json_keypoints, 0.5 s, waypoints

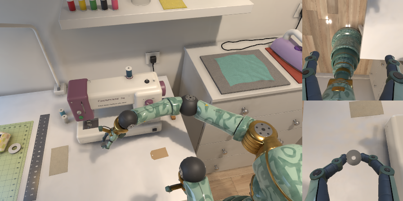R 603 -317 171, 62 0 -79, -1 -100 0, 13, tips 0 -11 96, 0 13 97. L 354 -53 221, 0 0 -100, 0 -100 0, 83, tips 0 50 96, 0 -49 97. Camera 508 168 922, -13 -67 -73, -98 19 0
{"right": {"points": [528.6, -316.4, 265.4, 602.8, -300.4, 171.0, 602.4, -333.6, 170.9], "thumb": [0.0, -10.9, 95.7], "index": [0.0, 13.2, 96.5]}, "left": {"points": [354.3, -53.2, 341.5, 354.0, -104.6, 221.4, 354.1, -1.4, 221.6], "thumb": [0.0, 49.7, 96.4], "index": [0.0, -49.3, 96.7]}}

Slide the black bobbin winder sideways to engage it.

{"right": {"points": [450.3, -383.7, 422.1, 524.4, -374.0, 327.7, 524.2, -394.0, 327.6], "thumb": [0.0, 17.2, 74.2], "index": [0.0, -25.3, 59.8]}, "left": {"points": [354.5, -53.2, 341.5, 354.0, -104.5, 221.4, 354.2, -1.3, 221.6]}}
